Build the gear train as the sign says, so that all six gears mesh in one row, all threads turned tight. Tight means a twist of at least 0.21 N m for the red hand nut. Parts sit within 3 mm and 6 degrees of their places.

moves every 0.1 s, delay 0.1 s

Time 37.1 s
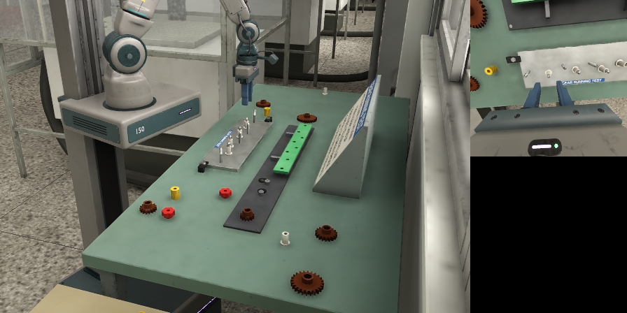C525 R505630632500600500468500405032e455499629

hold
hold
B500500504
B500500511
B500500520
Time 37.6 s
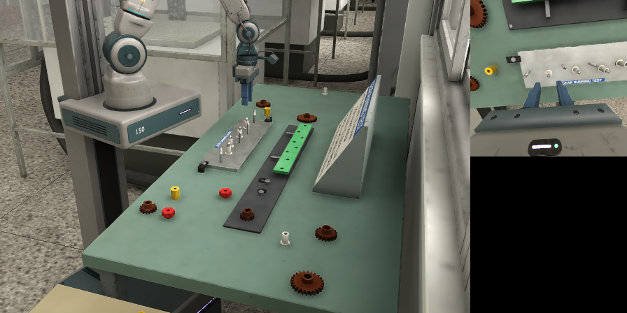C525 R505630632500600500469500405032e455499629

R499500501 B500500529
B500500537
B500500544
B500500551
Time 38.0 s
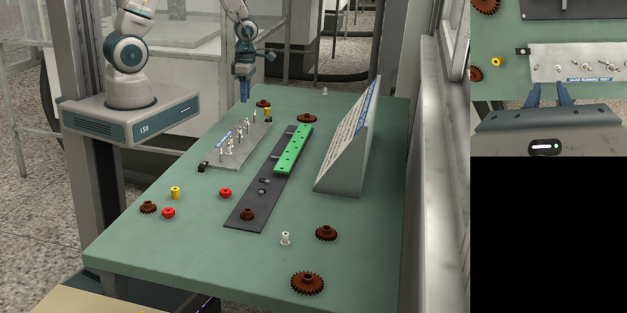C525 R503630641500600500477500403032e454499633

R500499501 B500500557
B500500563
B500500569
B500500574
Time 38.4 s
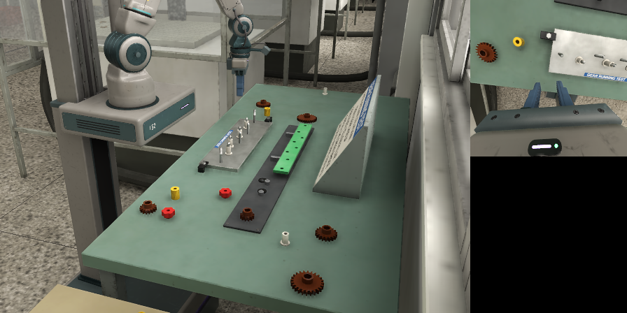C525 R499630658500600500493500400032e452499641

R500500500500499500500 B500500579
B500500583
B500500586
B500500589
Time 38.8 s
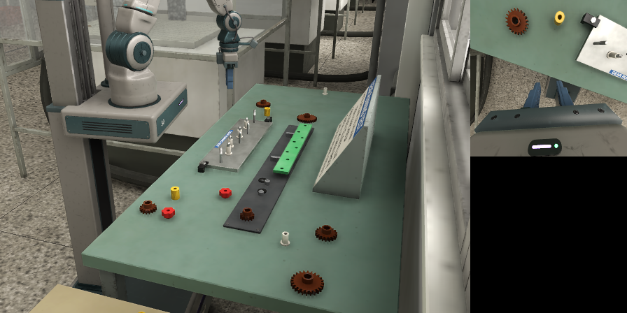C525 R488630679500600500516500401032e446499651

B500500590
B500500591
B500500591
B500500590
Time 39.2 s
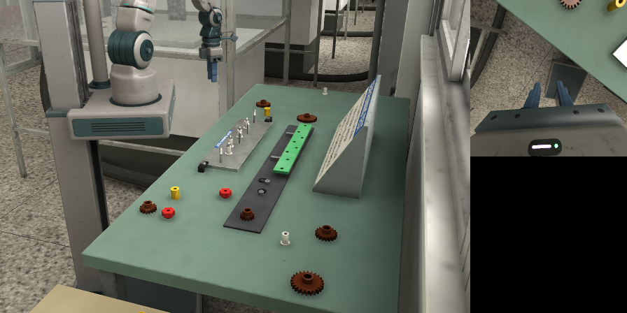C525 R471630699500600500540500408032e437499662

B500500588
B500500586
B500500583
B500500579
